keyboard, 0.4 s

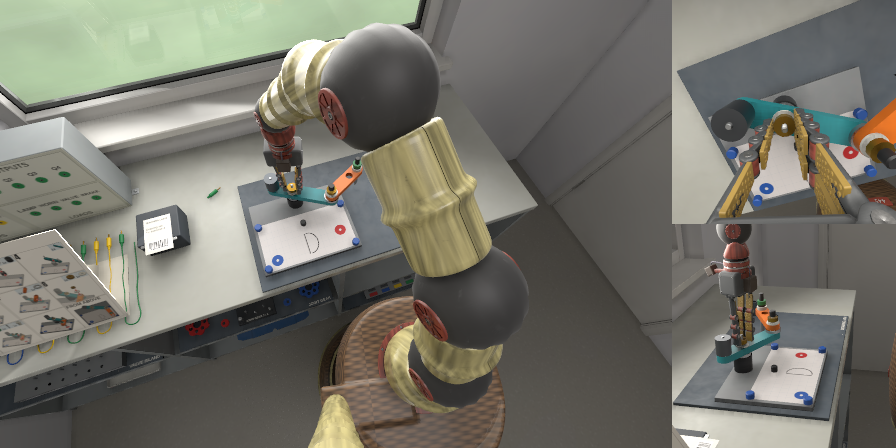R -129 754 496, 0 100 0, 100 0 5, 27. Camera 875, 0 90 44, 100 0 0

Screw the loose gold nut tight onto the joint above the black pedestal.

> d1 e48 x8
